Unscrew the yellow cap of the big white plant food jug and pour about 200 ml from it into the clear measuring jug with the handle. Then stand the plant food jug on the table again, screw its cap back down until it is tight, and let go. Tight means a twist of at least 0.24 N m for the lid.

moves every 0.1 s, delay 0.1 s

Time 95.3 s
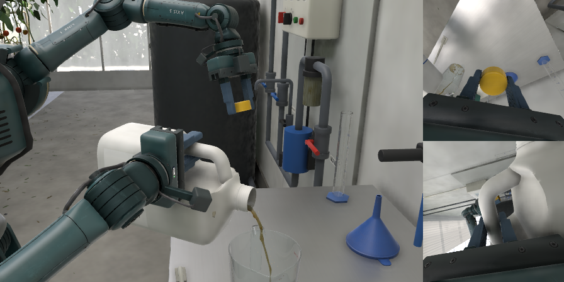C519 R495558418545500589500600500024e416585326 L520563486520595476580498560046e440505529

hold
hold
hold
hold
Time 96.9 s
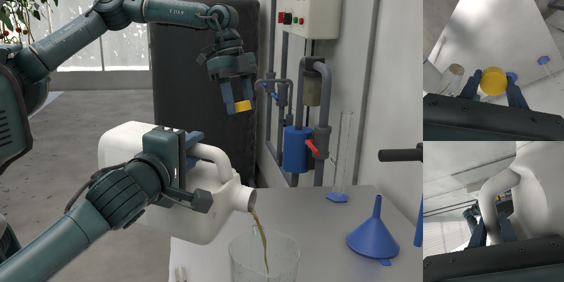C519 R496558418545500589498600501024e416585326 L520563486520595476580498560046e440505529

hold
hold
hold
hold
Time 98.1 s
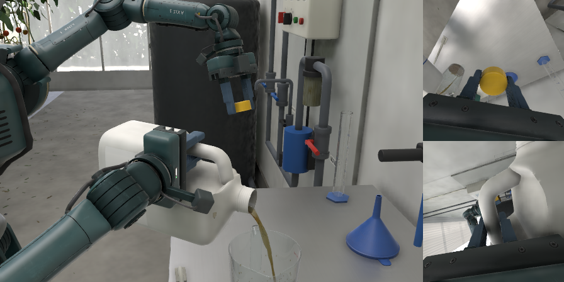C519 R496558418545500589497600501024e416585326 L520563486520595476580498560046e440505529

R498496500
hold
R498496500501500502500
R499496500501500501500
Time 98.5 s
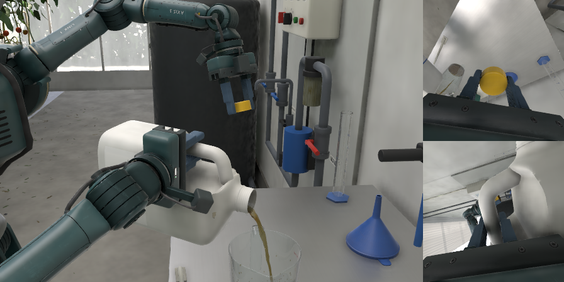C519 R496558418545500589497600501024e416585326 L520563486520595476580498560046e440505529

hold
hold
hold
hold
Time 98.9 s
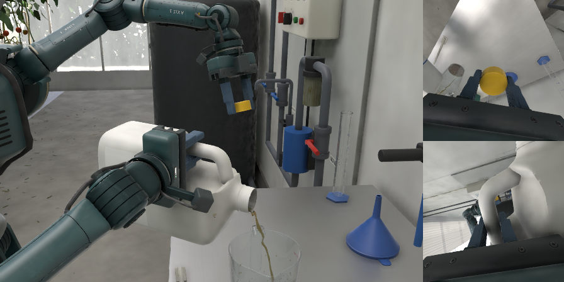C519 R496558417545500589499600500024e416585326 L520563486520595476580498560046e440505529

hold
hold
hold
hold
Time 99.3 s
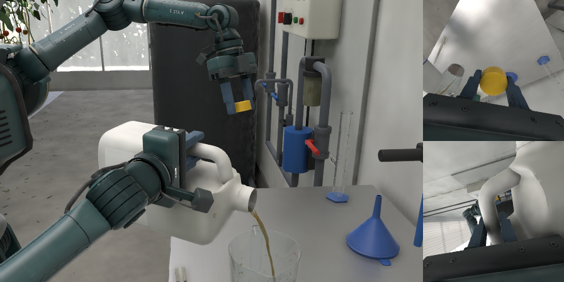C519 R496558417545500589498600500024e416585326 L520563486520595476580498560046e440505529

hold
hold
hold
hold
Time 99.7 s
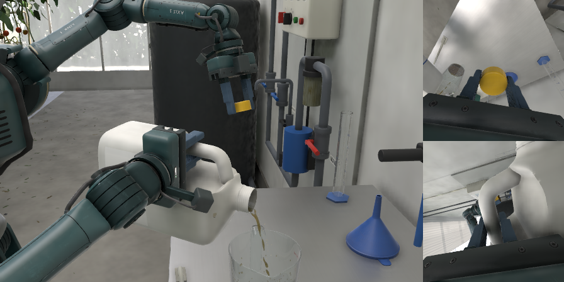C519 R496558418545500589498600500024e416585326 L520563486520595476580498560046e440505529

R499496500502500503500
hold
R500496500502500503500
R500497500502500503500
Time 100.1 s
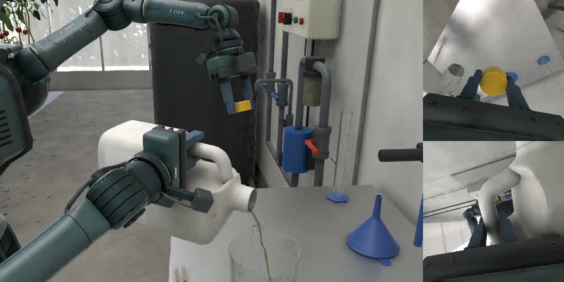C519 R496558418545500589498600501024e416585326 L520563486520595476580498560046e440505529

R499496500502500503500
hold
hold
hold
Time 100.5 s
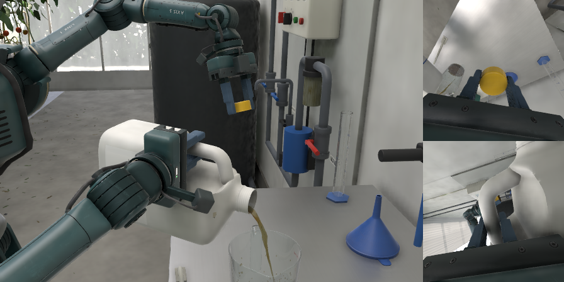C519 R496558417545500589497600501024e416584326 L520563486520595476580498560046e440505529

hold
hold
hold
hold
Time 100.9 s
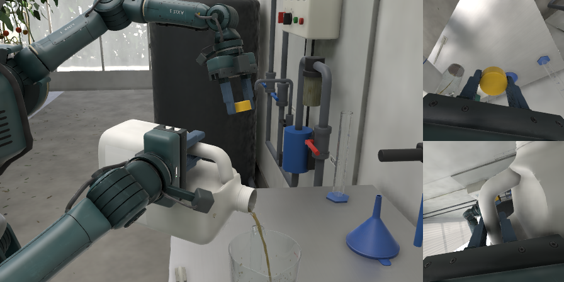C519 R496558418545500589497600501024e416584326 L520563486520595476580498560046e440505529

hold
R499497500
hold
hold
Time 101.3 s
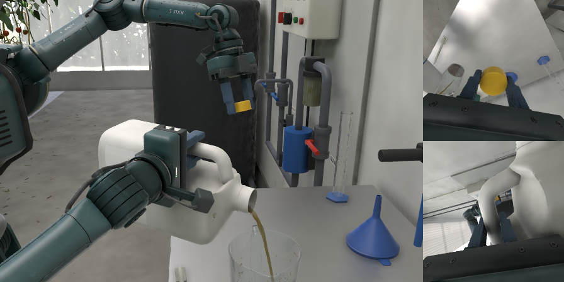C519 R496558417545500589497600501024e416584326 L520563486520595476580498560046e440505529

hold
hold
R500496500502500503500
hold
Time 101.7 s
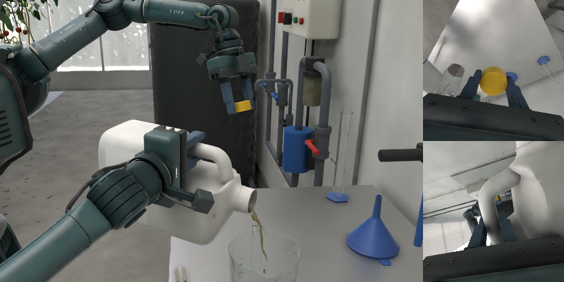C519 R496558417545500589497600501024e416584326 L520563486520595476580498560046e440505529

R498496500501500501500
R495497501500500499500
R493497502499500496500
R492498503497500493500
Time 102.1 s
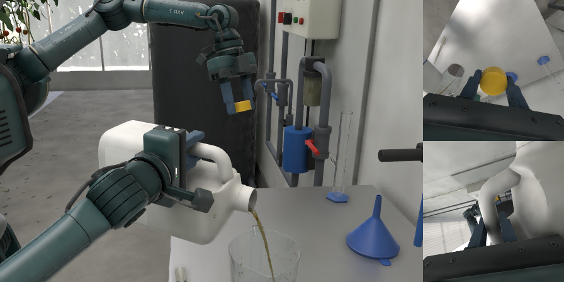C519 R496558418545500589499600500024e416584326 L520563486520595476580498560046e440505529

R492498504497500492500
R492498504497500493500
R495497502499500497500
hold
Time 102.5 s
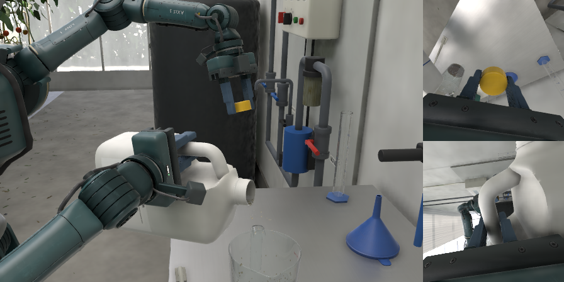C519 R493558419545500589513599493024e414585325 L520563486520595476580498560046e440505529

hold
hold
hold
hold
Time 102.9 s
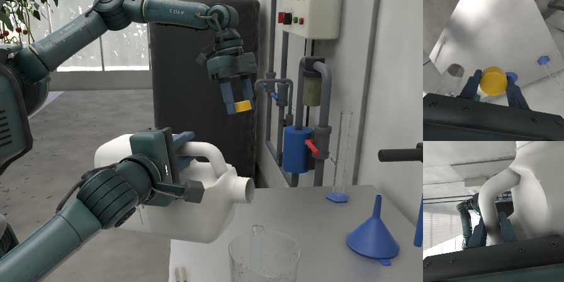C519 R492559419545500589514599493024e414585325 L520563486520595476580498560046e440505529

hold
hold
hold
hold
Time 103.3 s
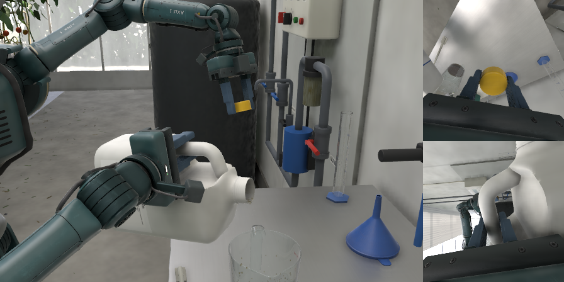C519 R493559419545500589514599493024e414585325 L520563486520595476580498560046e440505529

hold
R499496500
hold
hold
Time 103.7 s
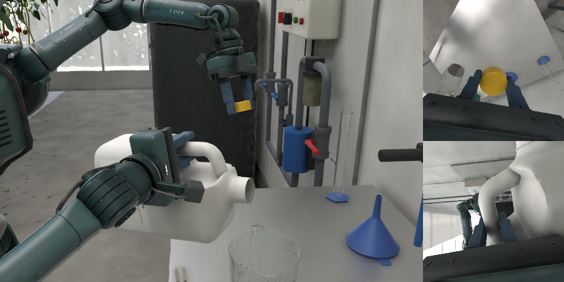C519 R493558419545500589514599493024e414585325 L520563486520595476580498560046e440505529

hold
hold
hold
hold
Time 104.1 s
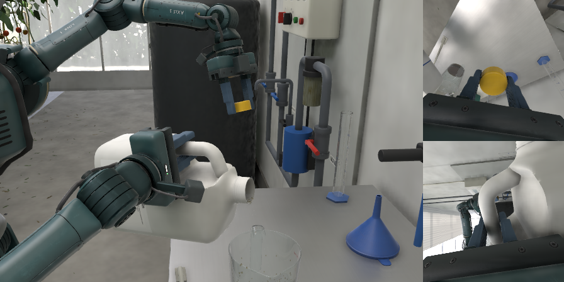C519 R493558419545500589514599493024e414585325 L520563486520595476580498560046e440505529

hold
hold
hold
hold
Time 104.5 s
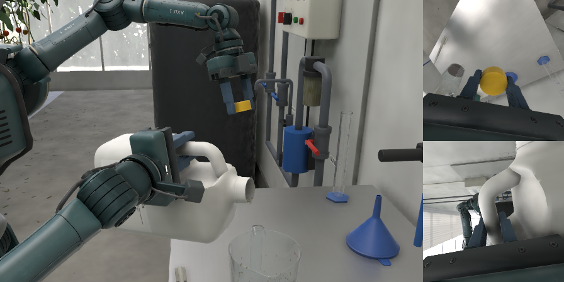C519 R493558419545500589514599493024e414585325 L520563486520595476580498560046e440505529

hold
hold
hold
hold
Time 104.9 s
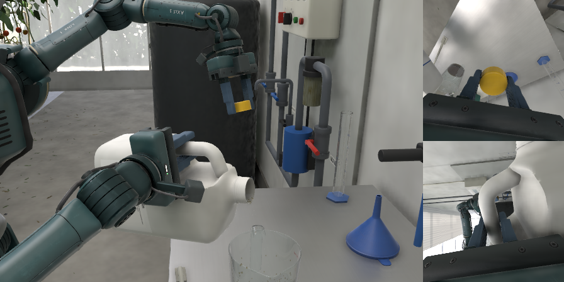C519 R493558419545500589514599493024e414585325 L520563486520595476580498560046e440505529

hold
hold
hold
hold
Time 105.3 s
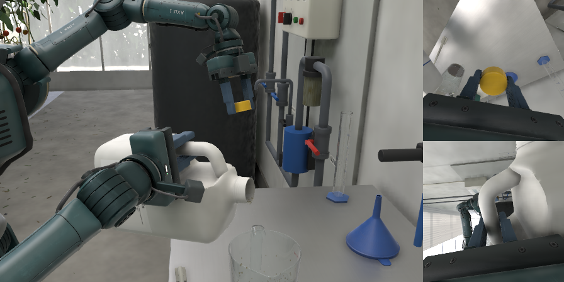C519 R493558419545500589514599493024e414585325 L520563486520595476580498560046e440505529

hold
hold
hold
hold
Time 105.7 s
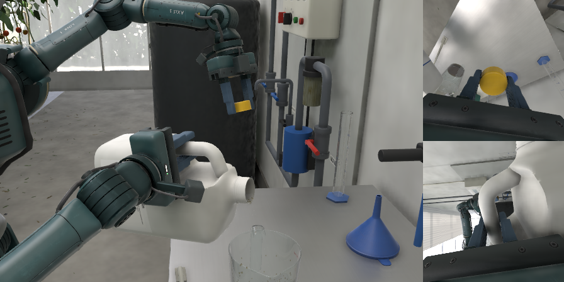C519 R493558419545500589514599493024e414585325 L520563486520595476580498560046e440505529

hold
hold
hold
hold
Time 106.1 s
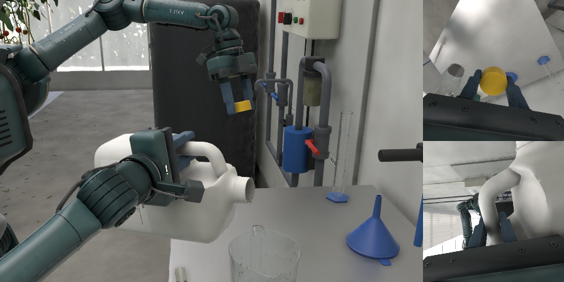C519 R493558419545500589514599493024e414585325 L520563486520595476580498560046e440505529

hold
hold
hold
R498496500500501500500
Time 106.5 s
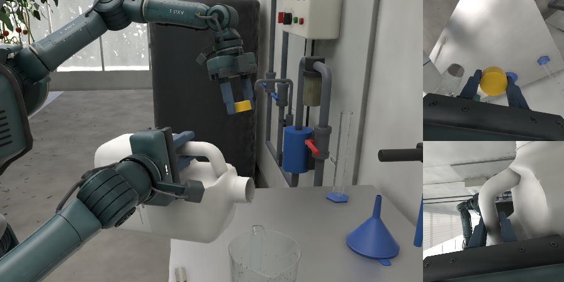C519 R493558419545500589514599493024e414585325 L520563486520595476580498560046e440505529

R497497501500501498500
R496496502499500496500
R494496503498499495500
R493494506496500492500
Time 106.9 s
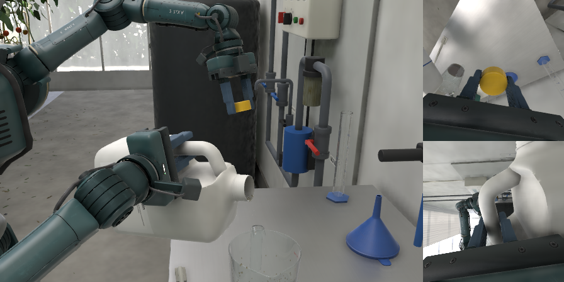C519 R492559420545500589519598490024e414585325 L520562486520595476580498560046e440505529

R494494513495500489500
R502495523495500488500
R509499532494500487500
R513501535493500486500
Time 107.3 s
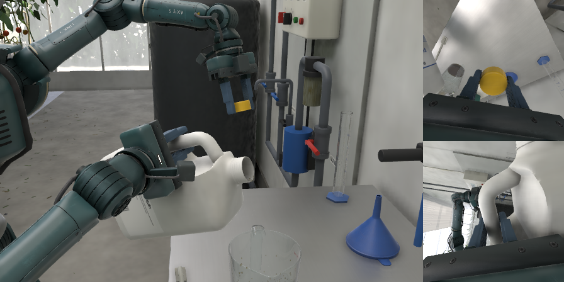C519 R491558426545500589536592482024e417586327 L520562486520595476580498560046e440505529

R513501535492500486500
R513501534492501486500
R514501534493502486500
R517503534493502486500
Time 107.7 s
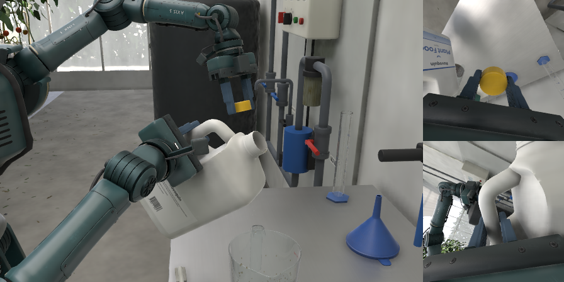C519 R497560441546500589556578471024e429590338 L520562486520595476580498560046e440505529

R520506534492502486500
R525511533492503487500
R528514531493503488500
R524519527493502488500
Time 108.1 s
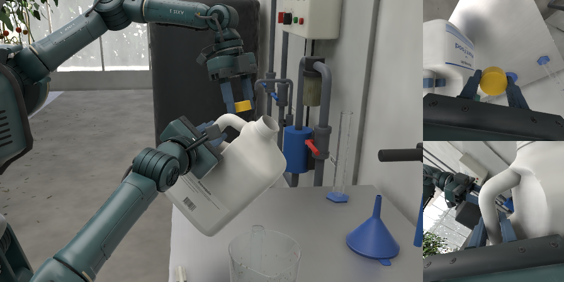C519 R507565456549500587569561461024e438593353 L520563486520595476580498560046e440505529

R517522522493502489500
R508522515494502491500
R501519511495501491500
R493515509494500491500
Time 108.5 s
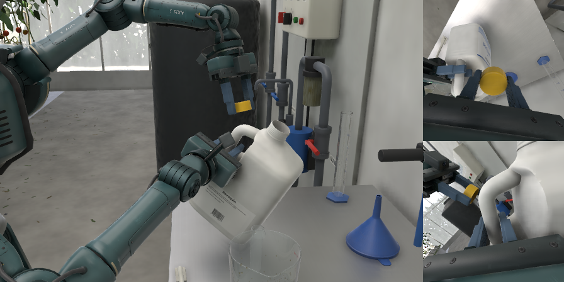C519 R515577466551500586576546454024e443593361 L520563486520595476580498560046e440505529

R488511508494500490500
R484507509494500489500
R483507510494500488500
R483508510495500489500
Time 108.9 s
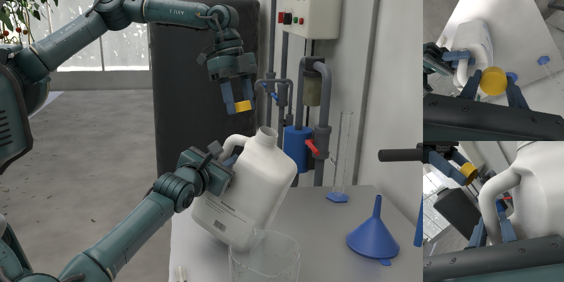C519 R511584470552501586581532451024e440598364 L520563486520595476580498560046e440505529

R483508510495500489500 L499499499
R483509510494499490500 L498497496502501501500
R484509510494499491500 L496494491504503502500
R486509508496499492500 L494490483506507504500
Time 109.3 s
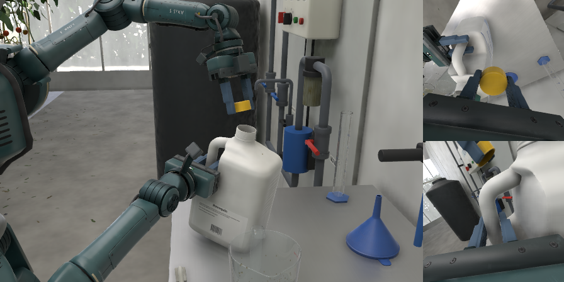C519 R504589474552500585585514449024e434604368 L520562486520595477580498559046e440505528

R488508506497500493500 L492486476508510505500
R491506505498500495500 L491486469510511506500
R494504503499500497500 L490487464511512507500
R496502501 L489494462510511507500
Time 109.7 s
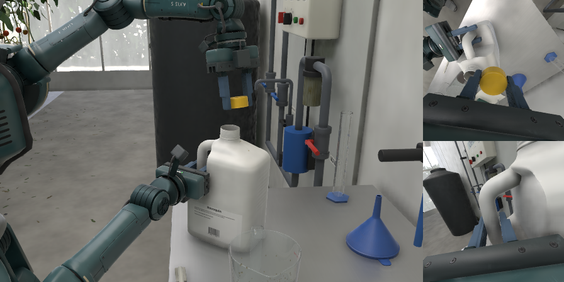C519 R500593477552501586586501448024e431607370 L517557476510599486588498548046e444504516

L490501464508509505500
R499500500 L492503473506506503500
R499499500501500501500 L495502483503503502500
L498501492501502501500
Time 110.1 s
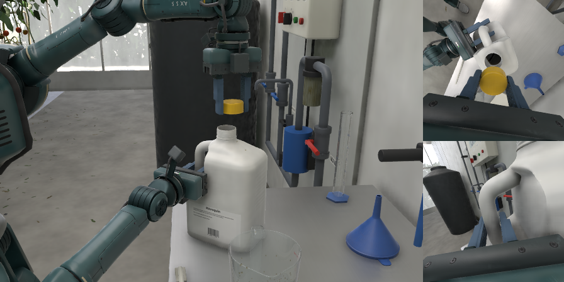C519 R499593478551500586586499449024e430608370 L513556461501600499594500535046e447506498

hold
R500499499
hold
hold
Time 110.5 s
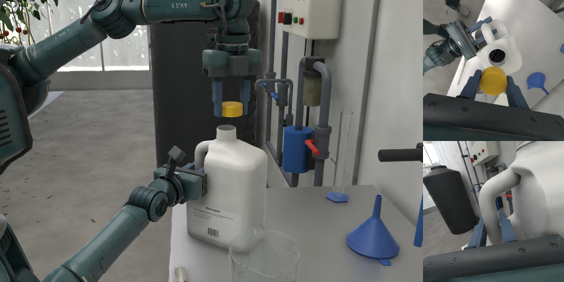C519 R499594478551501586586499449024e430607369 L513556459500600500594500534046e448507496

hold
L500500500
L501500500
hold
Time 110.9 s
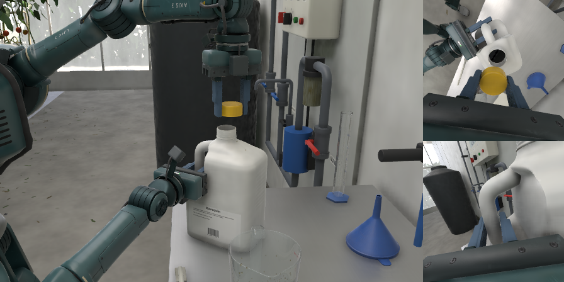C519 R499593478551501586586499449024e430607369 L513556459500600500594500534046e448507496

hold
hold
L499502501501498500500
L498504504503495501500
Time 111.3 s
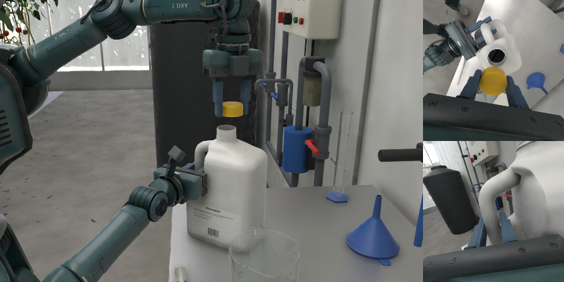C519 R499594478551501586586499449024e430607369 L513556459500600500594500534046e448508496

L498507508504492501500
L497510510505490501500
L497511511506490502500
L497511509505491502500
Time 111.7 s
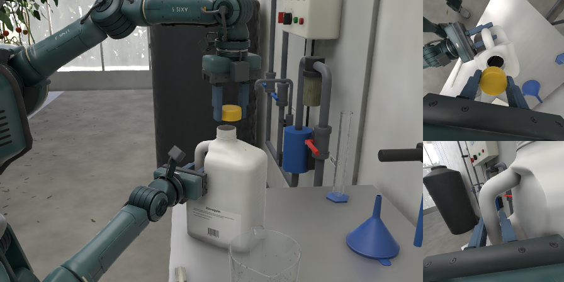C519 R499594478551501586586499449024e430607369 L512559462498600505590499544046e448507496

L498511505504494501500
L499510503
L499509501500505500500
L499507501499511501500
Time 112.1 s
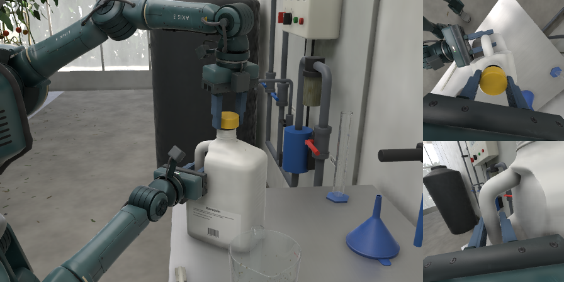C519 R499594478551501586586499449024e430607369 L511564465496599511585498552046e448508496

L499504501499513501500e503505507
L499502502499513501500e503504508
L499502503498514500500
L500502503495514499500
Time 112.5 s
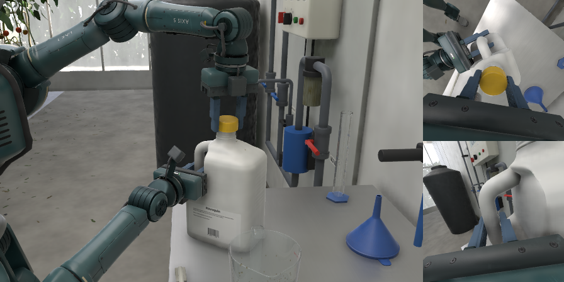C519 R498594478551501586586499449024e430608370 L511566465496599510593500536046e449510499

L500503502493514498500
L501505502493512498500
L500504500495508499500
hold
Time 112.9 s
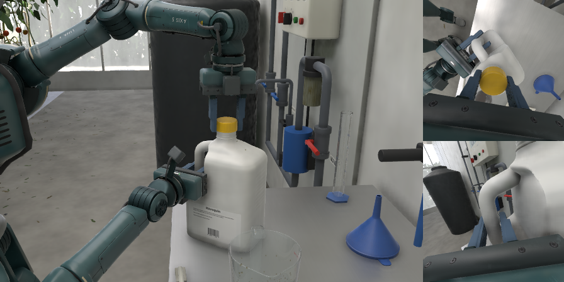C519 R498594478551500586586499449024e430608369 L511567466499600501599501516046e448509506

hold
L501503499
L501506499
L500507499
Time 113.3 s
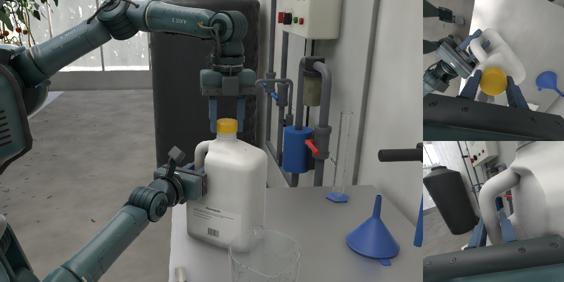C519 R499594478551500586586499449024e430608370 L511568466500600500599501514046e448509507

L500505500500503499500
L500502500500522499500
L501502500499542499500
L501502500499550499500
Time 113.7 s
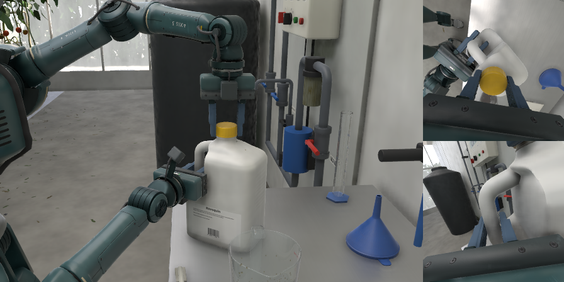C519 R498594478551500586586499449024e430608370 L511570466500600500600500499046e449510508

L501502500499552499500
L501501500499553499500
L501501500498552499500
L501501500498552499500
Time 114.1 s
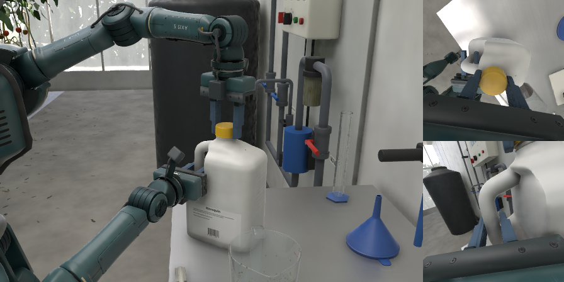C519 R498594478551500586586499449024e430608370 L511570466499600501571501430046e450514509

L501501500498553499500
L501501500498553499500e500503505
L501501500498552499500
L500501500498551499500
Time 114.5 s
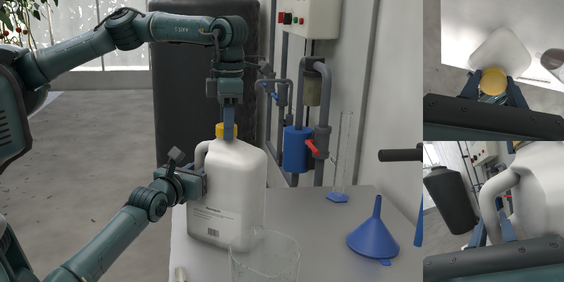C519 R498594478551500586586499449024e430608370 L511570466499600502499501400046e451516510

L500501500497552499500
L500500500497552499500
L501500500497552500500
L500500500498552500500
